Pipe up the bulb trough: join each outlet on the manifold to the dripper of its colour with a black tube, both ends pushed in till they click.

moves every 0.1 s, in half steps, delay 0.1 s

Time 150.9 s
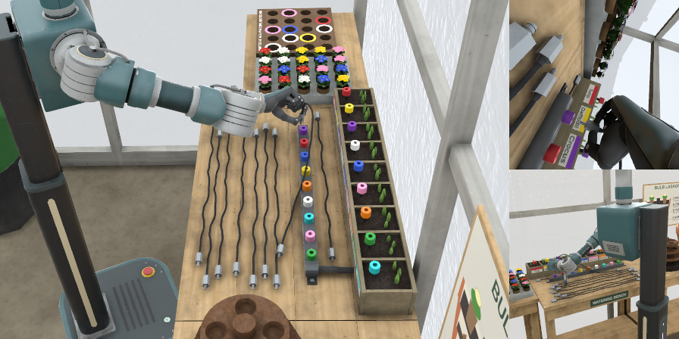C542 R527776611585534461543495590003t519534606i518558607m507545563r490543556l478542551e481714539

Rt499507496
hold
hold
hold
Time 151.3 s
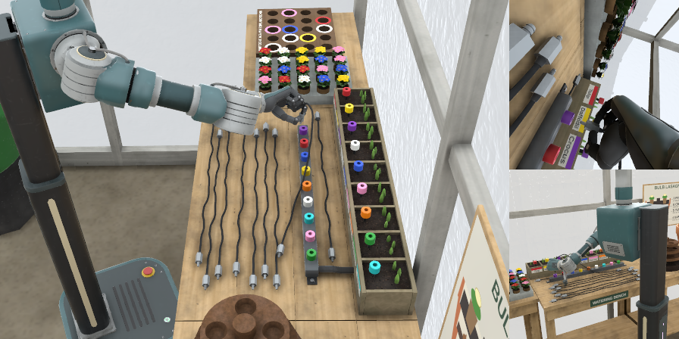C542 R527776612585534461543495590003t518534605i518559607m507545563r490543556l478542551e481713539

R500506500499500494500
R504512499499500488500
R504516499500500490500
R502512500500500492500
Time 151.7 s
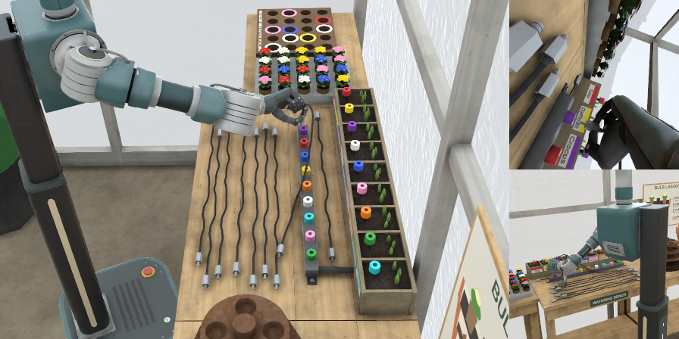C542 R528777611587531461543494590003t518534605i518559607m507545563r490543556l478542551e480715540

R498510500
R496508501
R498506500
R498506500
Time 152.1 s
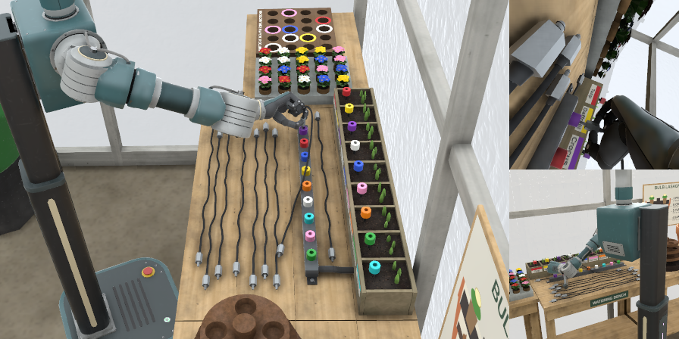C542 R528779611588528461543492590003t518534605i518559607m507545563r490543556l478542551e479717541

R498508500
R498510500t501509496i502490495
Rt501510496i502488494
Rt503512494i503487492
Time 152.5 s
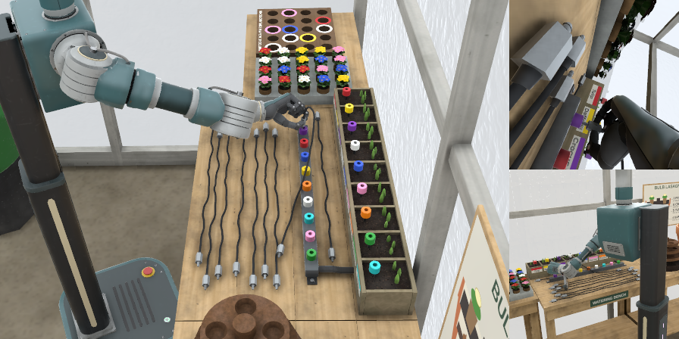C542 R529780611588528461543492590002t516535605i518559607m507545563r490543556l478542551e479718542

Rt503514493i503485491
Rt504516492i504484490
Ri504483489
Rt504518491i504482489
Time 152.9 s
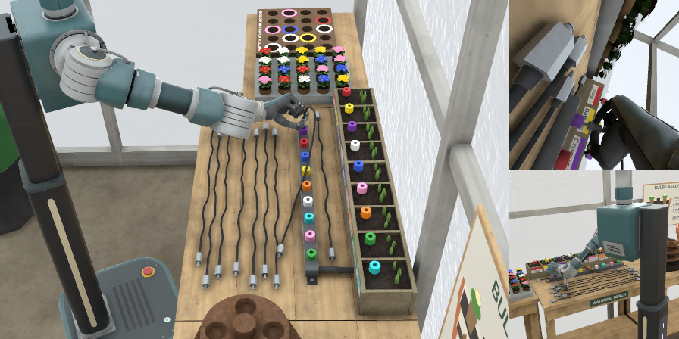C542 R529781611588528461543492590001t516535605i519558607m507545563r490543556l478542551e479718542

hold
hold
R496498501
R496492501
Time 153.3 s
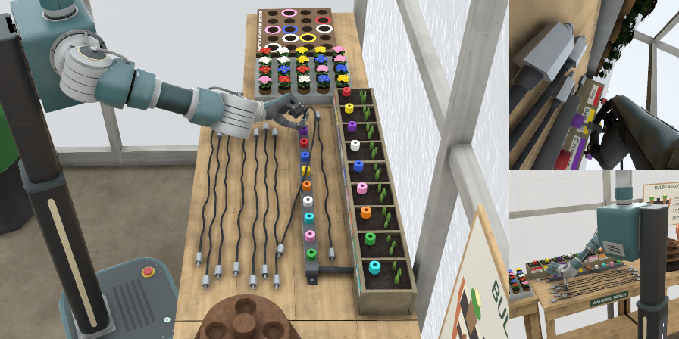C542 R529781611588528461543492590001t515535605i518558607m507545563r490543556l478542551e479718542

R496486499
R498482499t504515492i503485491m500500499
R498484500t503511495i502489494r500501499l500500499
Rt503508497i502492496
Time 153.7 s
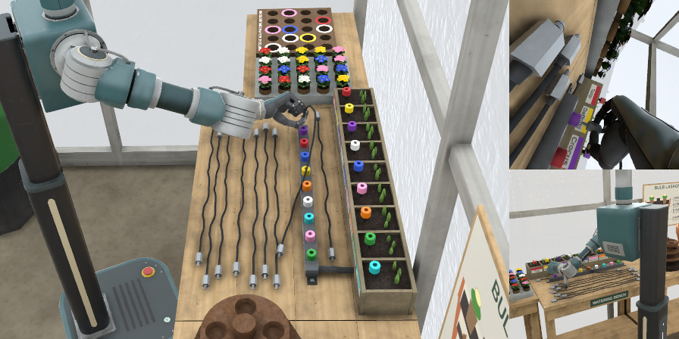C542 R528779611588528461543492590002t516535605i518558607m507545563r490543556l478542551e479717541

Rt502508497
hold
hold
hold
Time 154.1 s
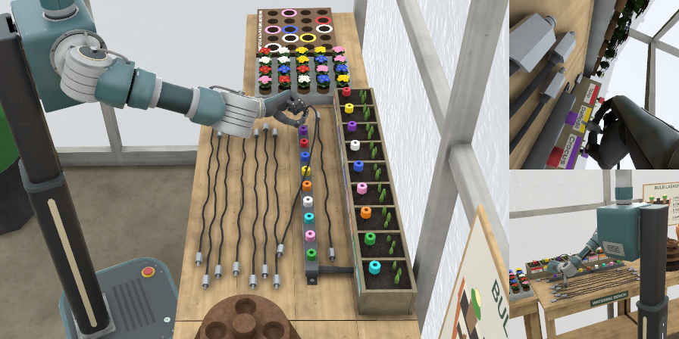C542 R529778611588528461543492590003t518534606i519558607m507545562r490544555l478542550e480716541

hold
R494504501491502506500
R491508504484502512500
R493508504488500509500
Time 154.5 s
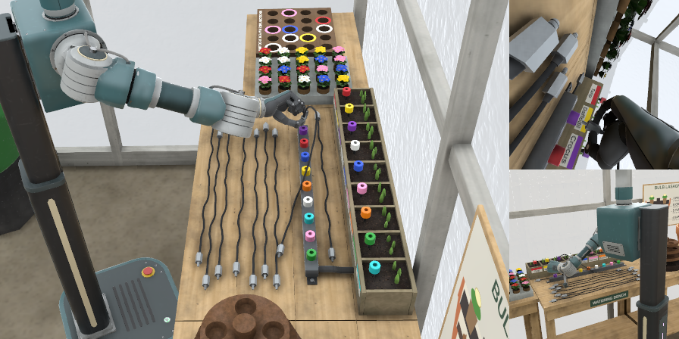C542 R528778611586529459544497590003t518534606i520558607m507545562r490544555l478542550e480716541

R496508501495500503500e500496508
R498508500
R499508502
R496510501
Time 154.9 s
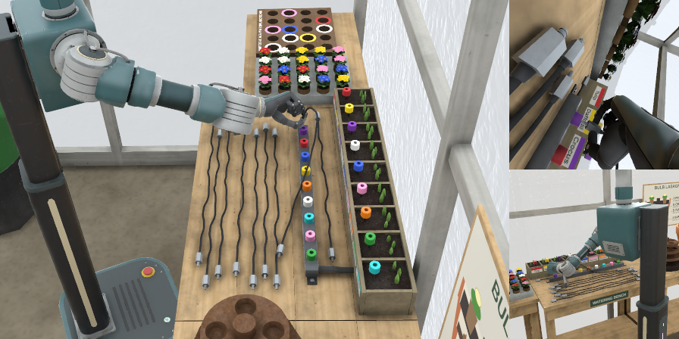C542 R528780612586529458544502590003t518534606i520558607m507545562r490544555l478542550e480715543

R496510499t502510495i500491495m500500501r500500501l500500501
R498508500t503512494i501489494
Rt502509495i501492496
Rt501509496
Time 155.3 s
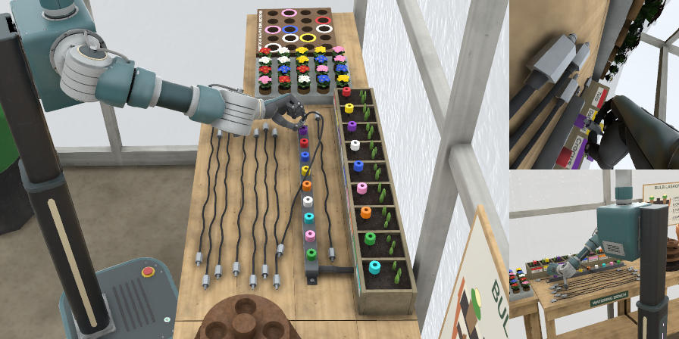C542 R527782612586530458544502590003t519534606i519558607m507545563r490544556l478542551e479717543

Rl501500500
hold
hold
hold
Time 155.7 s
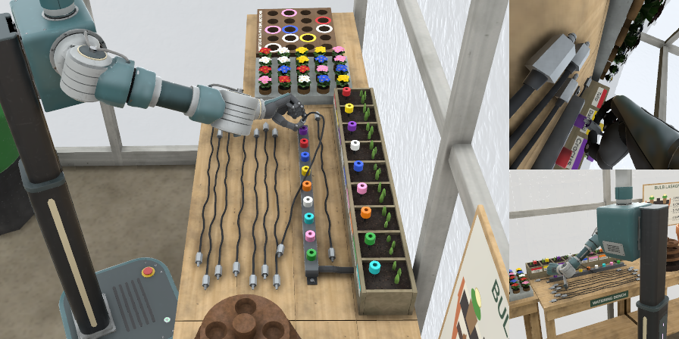C542 R528782612586530458544502590003t519534606i519558607m507545563r490544556l478542551e479717543

R498492500
R498484499
R498480499
R498480500
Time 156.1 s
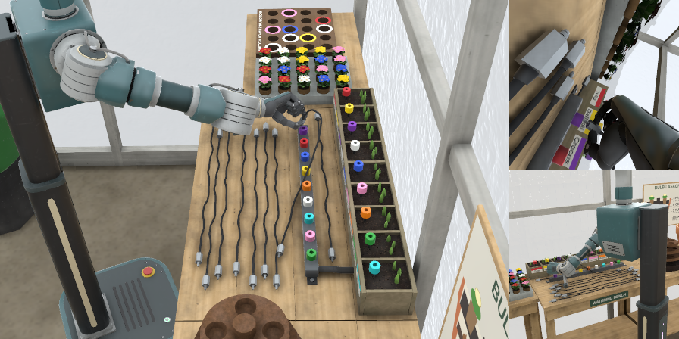C542 R528780611586530458544501590003t519534606i519558607m507545563r490544556l478542551e480716543

R496480501
R496482501
R498488500
hold
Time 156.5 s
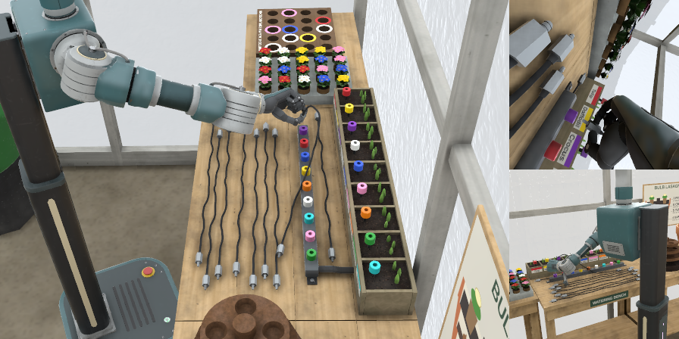C542 R528777611586530458544502590003t519534606i519558607m507545563r490544556l478542551e480714541

hold
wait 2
R495488503518512508500
R495476505536524514500e500502498
R496468507545530516500e500500498
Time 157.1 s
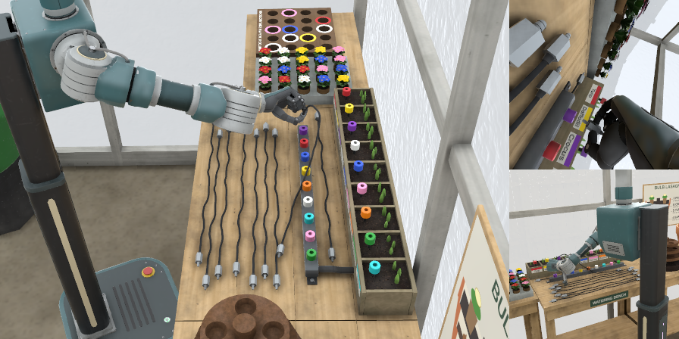C542 R527776612584533456547498588003t519534606i519558607m507545563r490544556l478542551e480714541

R496468507546532518500e500502498
R496468507546532518500
R495466505546532518500
R495464505546532518500
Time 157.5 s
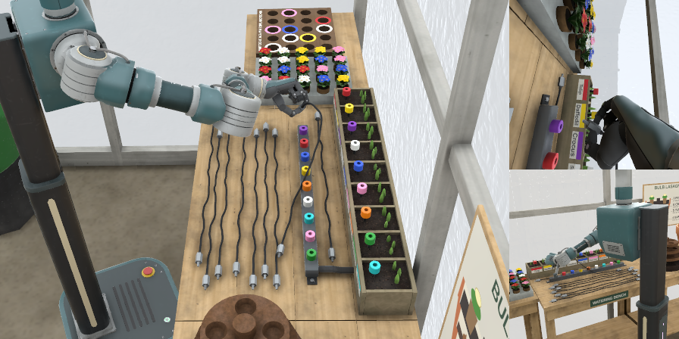C542 R526771613570555454564481574003t519534606i519558607m507545563r490544556l478542551e480715540

R494462508545530516500
R494460510545530516500e499502496
R492462510546530518500e500500498
R492472516546532518500
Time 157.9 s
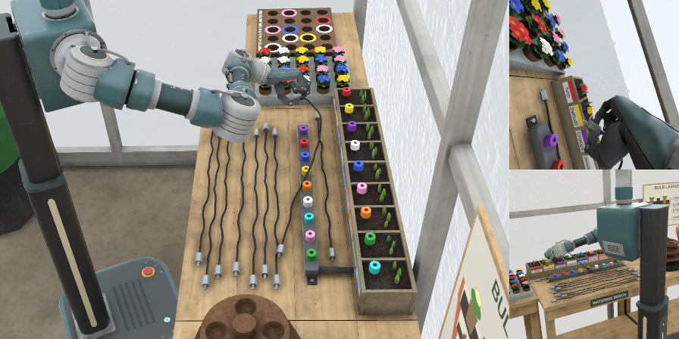C542 R525763615549579464583468545003t519534606i519558607m507545563r490544556l478542551e480716539

R487488522545532516500
R483506531545530516500
R480520536546530518500
R479532540546532518500t501511495i502490494e478536526
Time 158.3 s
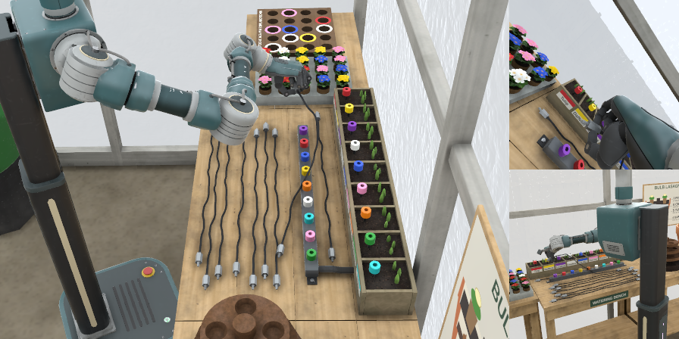C542 R523761619534592481593469517003t519534606i519558607m507545563r490544556l478542551e478720541

R479540542546532518500t501513494i502488493e476538527
R482546537545530516500t501515493i502486492e472542519
R483554531545530516500t502517491i502485490e468544512
R485562524545530516500t502518490i502483489e467546506
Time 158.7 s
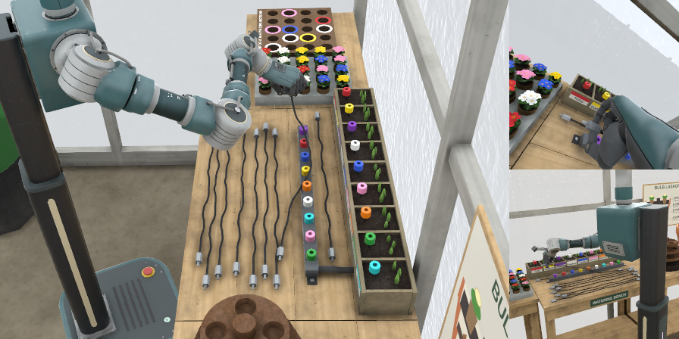C542 R518770629519598510597483483002t518535606i520558607m507545563r490544556l478542551e473728545

R489568521541528517500t503519489i504482489e464544505
R490572519527518510500e469536510
R492570516e475524516
R493562512e481516517
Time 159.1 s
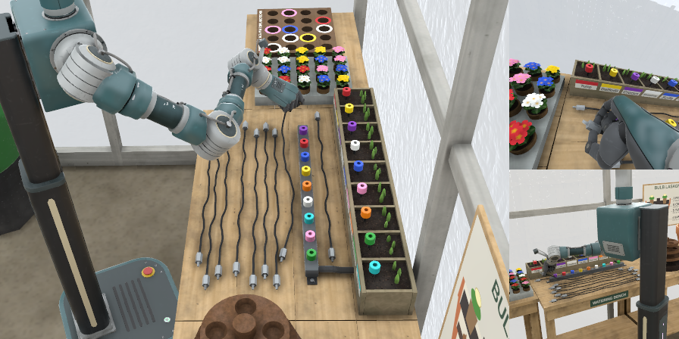C542 R516784634513593534593500463002t518535606i518558607m507545563r490544556l478542551e466737547

R495552505e487512514
R498544500e488510511
R498542499e488510509
R498526499e494506508
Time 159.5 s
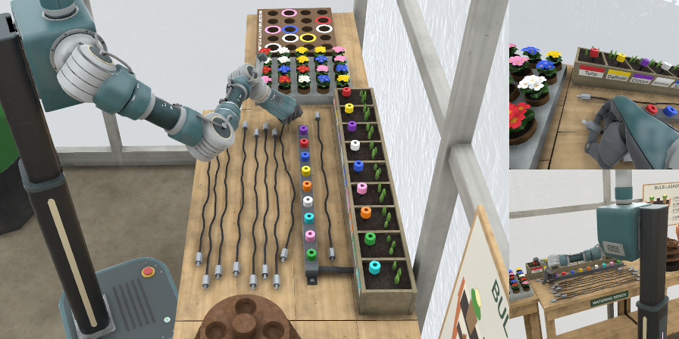C542 R515796636514593535593500463002t519535606i518558607m507545563r490544556l478542551e462740549

hold
hold
R498498500
hold
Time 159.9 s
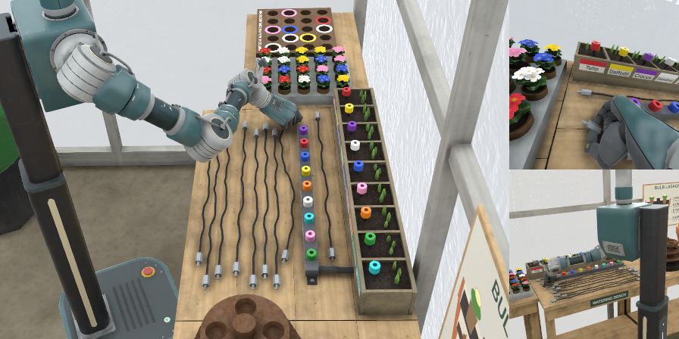C542 R515799636514593534593500463002t519535606i518558607m507545563r490544556l478542551e461741550

R499500502t501513494i503488493
Rt500503499i501497499
Rt500499500i498500500
Rt500498500i494501500
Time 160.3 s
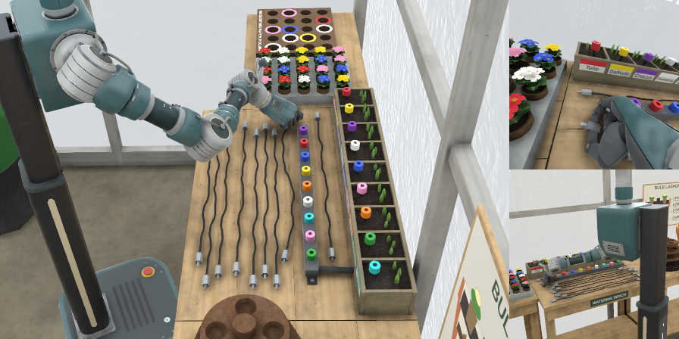C542 R515799636514593534593500463002t518535606i524558608m507545563r490544556l478542551e461741550

Rt501498500i498501499
Rt500498499i499502499
Rt500493500i499508499m500499503r500499502l500499501
Rt499491501i499509499m500499507r500498506l501497503
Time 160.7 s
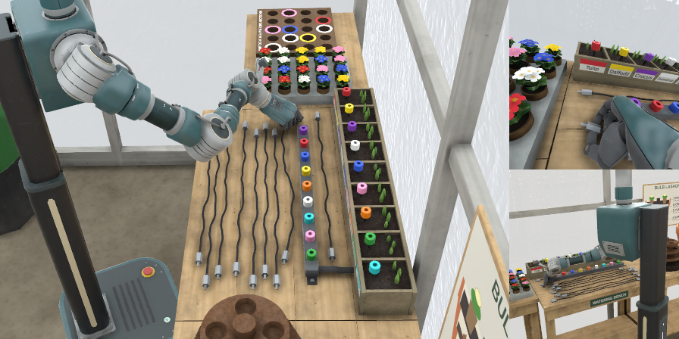C542 R515799636514593534593500463006t519532606i518560608m507545563r490544556l478542551e461741550

Rt498495500i499506500m500498507r500499504l500499504
Rt499500500i500501500m500499507r500498506l500499503
Rm500500505r500499504l500499506
Rr500498503
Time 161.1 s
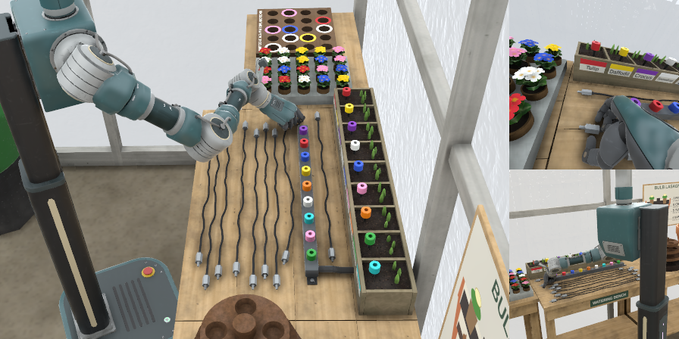C542 R515799636514593535593500463016t517525606i517568607m507543571r490542561l478540554e461741550

R498500500r500500502
R498502500r500500502
hold
R496502501
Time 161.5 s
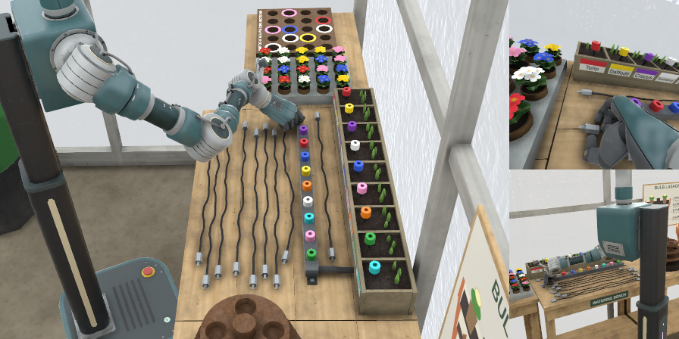C542 R515799636514593534593500463014t518527606i517567607m507544574r490540565l478539559e461741550

hold
hold
R498498500
hold
Rm500500501
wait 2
R498496499500486500500
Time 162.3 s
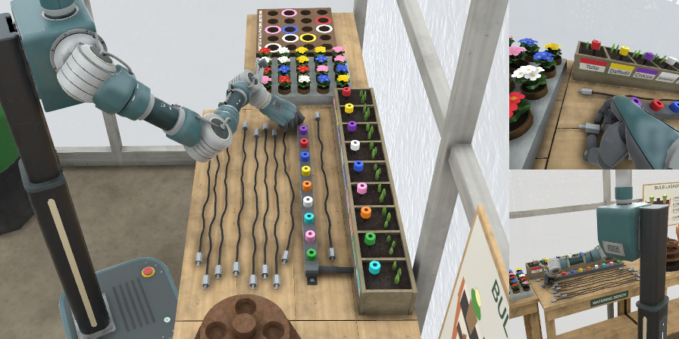C542 R515800636514593535593500463014t518527606i517567607m507544574r490540566l478539559e461741550

R498496500500470500500
R500496498500464498500
R498496500500466500500
R498502500500478500500
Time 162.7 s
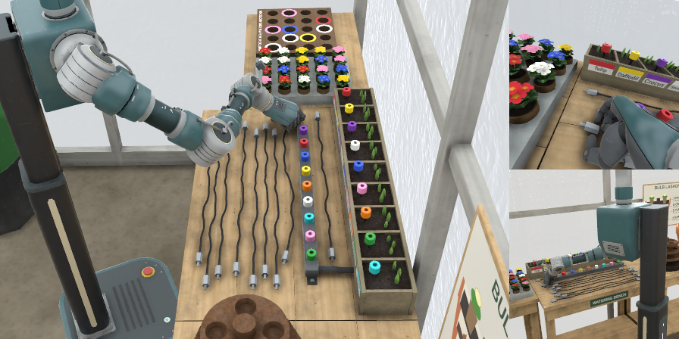C542 R515799636507593536598500482014t518527606i517567607m507544575r490540566l478539559e463740545

R499506502
R496508501
hold
R498502500
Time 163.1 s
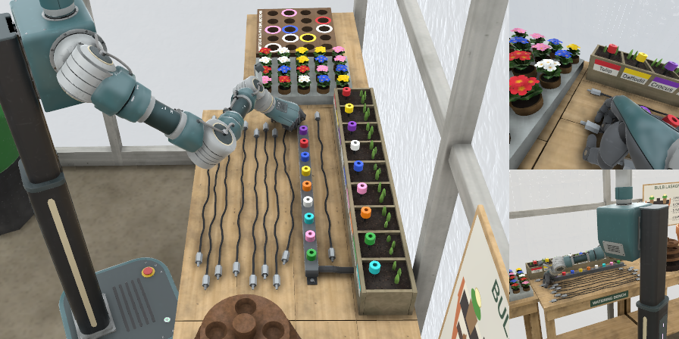C542 R515800636504593537599500488014t518527606i517567607m507544575r490540566l478539559e464740543

Rt499499501i500500501
R498502500500500500500t500502501i500498501
Rt500505500i500496500
Ri500495500
Ri501495500
Ri501495500
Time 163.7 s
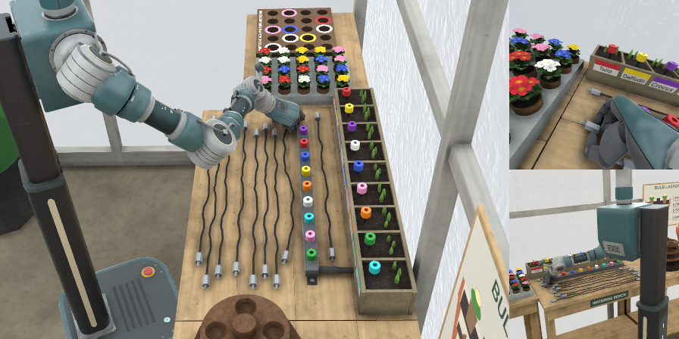C542 R515800636504593537599500488008t518531606i518563607m507544575r490540566l478539559e464740543

Ri501495500
Rt500497500i499500500
Rt500505497i501494497m500500498r500500499l501501499
Rt501513494i502488493m500500497r500500497l501500497
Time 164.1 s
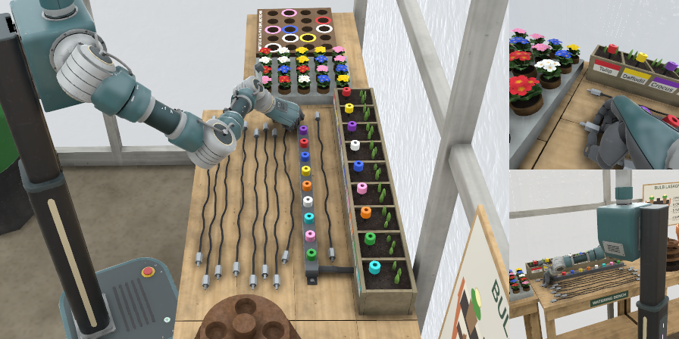C542 R515800636504593537599500488006t518531606i518560608m507544575r490540566l478539559e464740543

Rt502519491i504484490m500500497
Rt502515493i503487493m500500497r500500497l501500497
Rt502518492i503485493m500500497r500500497l501500497
R498498500t501513494i502489495m500500497
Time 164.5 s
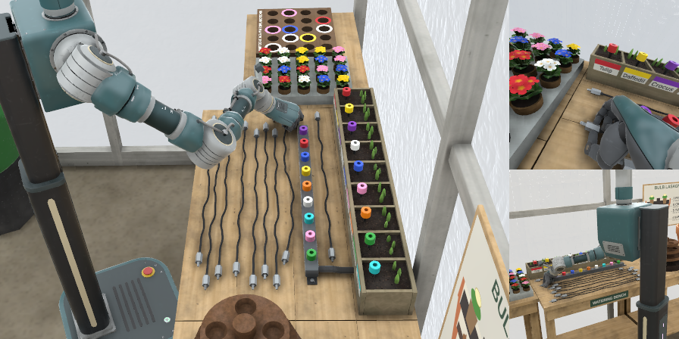C542 R515800636504593537599500488002t518534605i519558606m507544571r490540562l479539556e464740543

R498488500i502488495m500500497r500500497l500500498
R498474499t502515492i503486493m500500497r500500497l500500498e513488493
R496454491t501511494i502490495m500500497l500500498
R495442481t501507496i502493497m500500497r499501497l500501498
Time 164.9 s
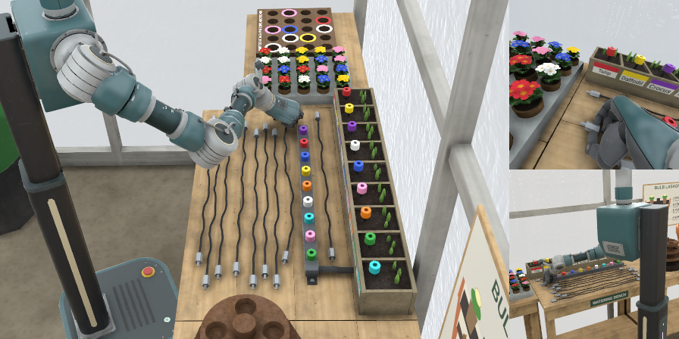C542 R515797635504593537599500488002t518534606i518558607m507544567r491540559l479539553e465739542

R494436475i501493497m500500497
R496438476
R496462484m500501498r500501499l500501499
Rr500502499
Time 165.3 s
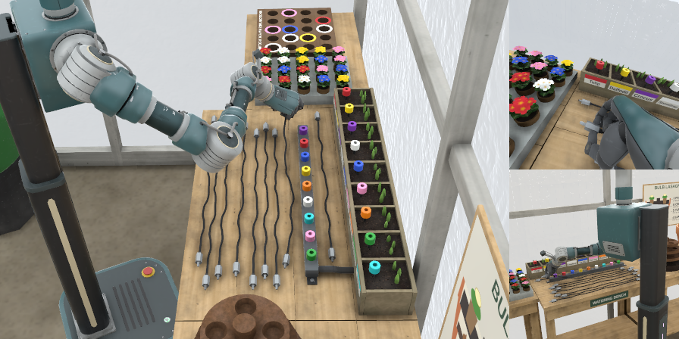C542 R514784631504593537599500488003t518533606i518558607m507544564r490541557l479540552e468736535

R498500500
Rl500501500
hold
hold
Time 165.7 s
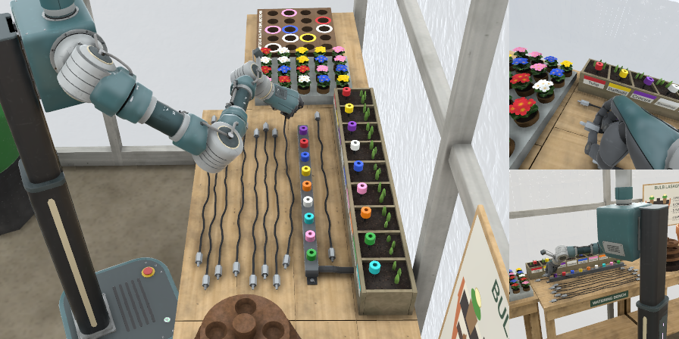C542 R514784630504593537599500488003t518533606i518558607m507545563r490543556l478541551e468736534

R498492500488484484500e511486495
R498484500475468467500e517478492
R498480499471464458500e517478492
R496482499471466458500
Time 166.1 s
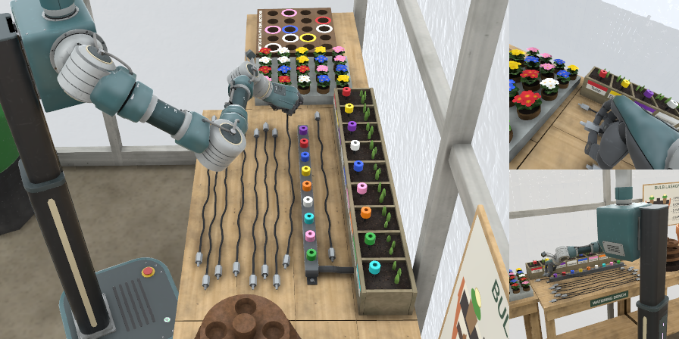C542 R515783630511595530599489500003t518533606i518558607m507545563r490543556l478542551e470733533

R498482499471470458500
R498480499469474458500
R498478499469476456500
R496476499467480457500e512482507
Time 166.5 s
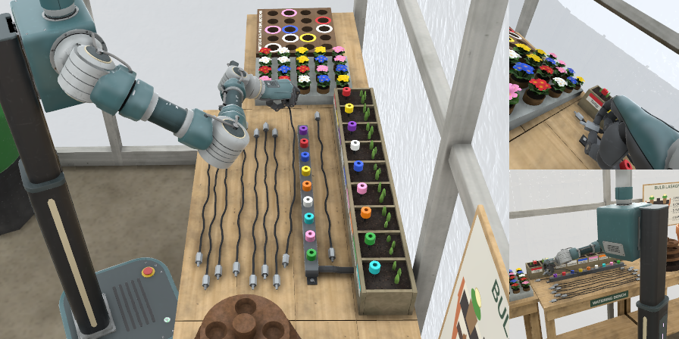C542 R516779629535593514589463527003t518533606i518558607m507545563r490543556l478542551e472730533

R498478499465484459500e512482514
R498474500465486459500t501509495e511482518
R497472497464490462500t500508495i501493497e511482518
R497470497462492464500
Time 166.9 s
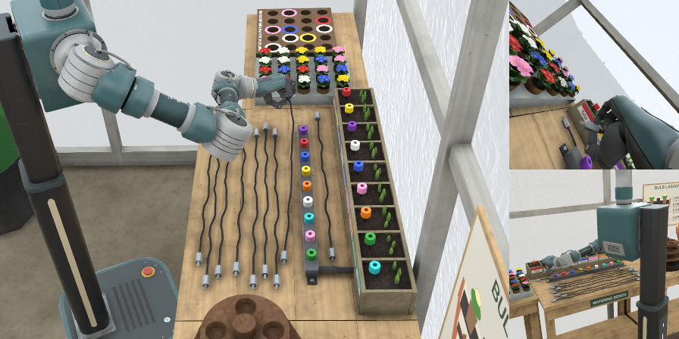C542 R517772628563577497567447551003t518533606i518558607m507545563r490543556l478542551e474727535

R497468497458496465500
R497468497455498468500
R497472495454500470500
R497482488453502475500e509478527
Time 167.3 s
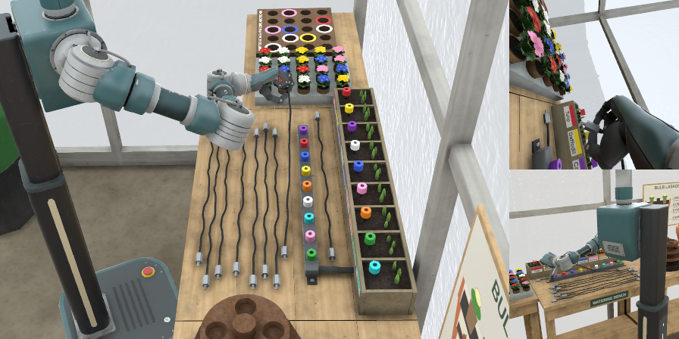C542 R517766626579559481554449567003t518533606i518558607m507545563r490543556l478542551e476723540

R500496482454502478500e507482521
R504510472454504482500t501509495e504490516
R505520468461508491500t501508495
R507526469467510502500
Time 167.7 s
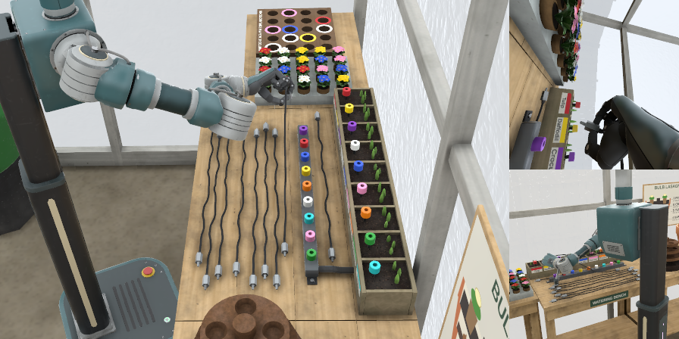C542 R518764621586536464548466581003t518533606i518558607m507545563r490543556l478542551e478720544

R518532471476514510500
R528538472481516515500
R535540475483518516500
R536538477485518516500t500509495
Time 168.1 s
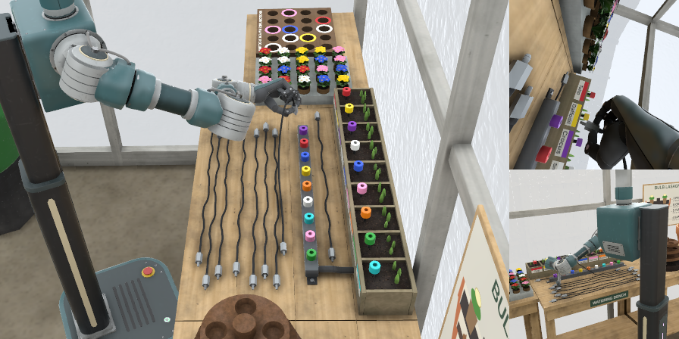C542 R523771614579532448558487580003t518533606i518558607m507545563r490543556l478542551e477721545

R523524486490512511500t501511493i502490495
R507508496497504505500t501513492i502489494
Rt501512493i502489495
Rt501508496i501493498r500501499
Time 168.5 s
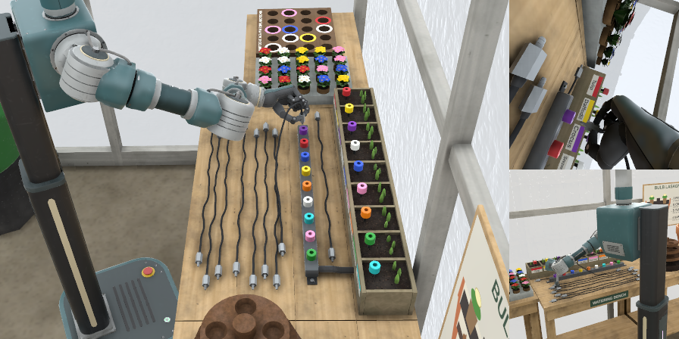C542 R527776611573534441564496577003t518534606i518558607m507545563r490543556l478542551e476722547

R498500500
R500506502502500500500i501493497
R502512501504500499500
R502514501
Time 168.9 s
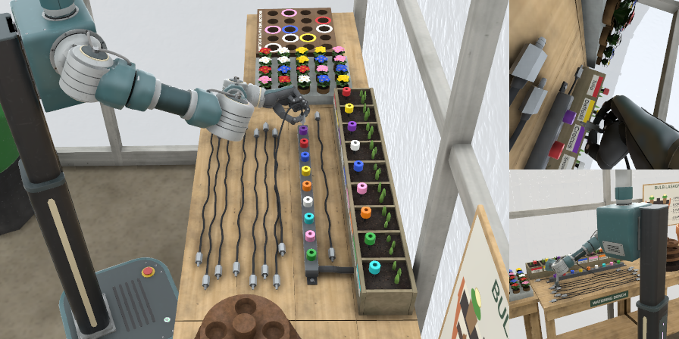C542 R527777611573534441564495576003t518534606i518559608m507545563r490544555l478542551e476722547

R500512502502500500500
R499510502e498502507
R499508502e499498506
R498506500
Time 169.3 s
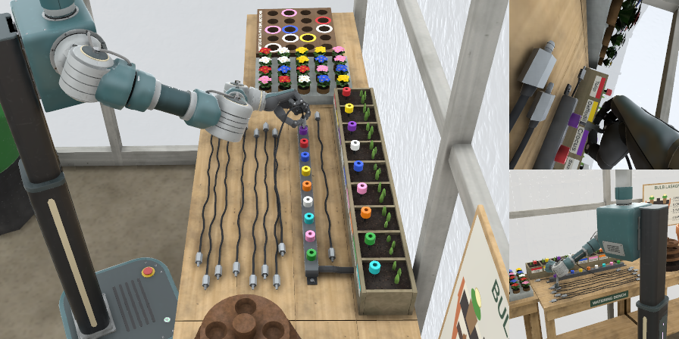C542 R528780611573535441564493576003t518534606i518559608m507545563r490544555l478542551e475724547

R498506500
R496508501
R496510501t501509495i502492496
Rt501511494i502490495
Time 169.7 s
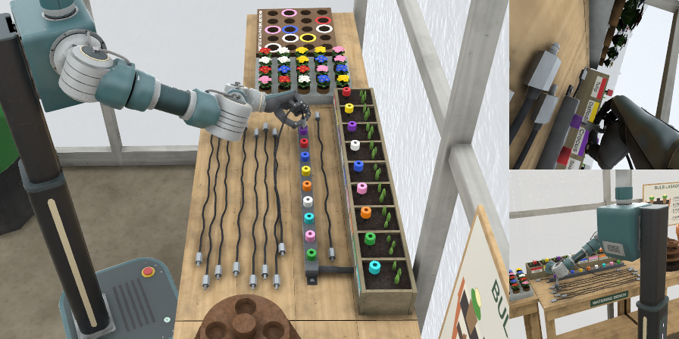C542 R528781611573535442564493576003t518534606i518559608m507545563r490544555l478542551e475724548

Rt502512493i503488494
Rt502514492i502486493
Rt503516491i502485492
Rt503517490i499483490
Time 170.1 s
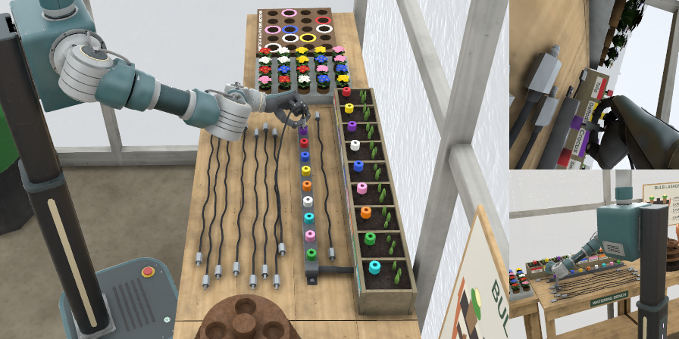C542 R528781612573535442564493576002t517535605i523558608m507545563r490544555l478542551e475724548

hold
R498502499500498502500t505518490i503482490
R498502499507498511500t505517491i503483491
R496502499513498521500
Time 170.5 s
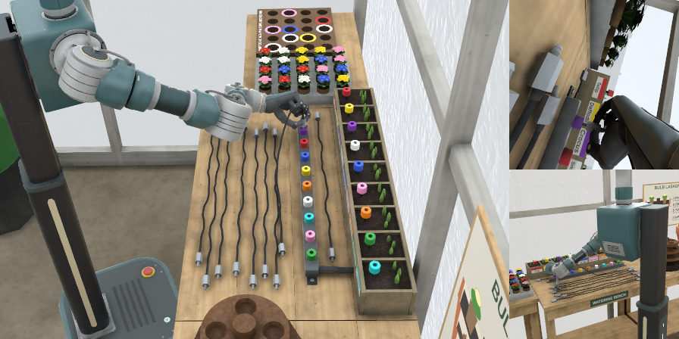C542 R528781611573536442564493577002t516535605i519558607m507545563r490544555l478542551e475724548

R496502499517498529500t504516491i503485491
R494502501518498533500
R494502501518498533500i503485492
R493502504520498532500t503515492i503484491
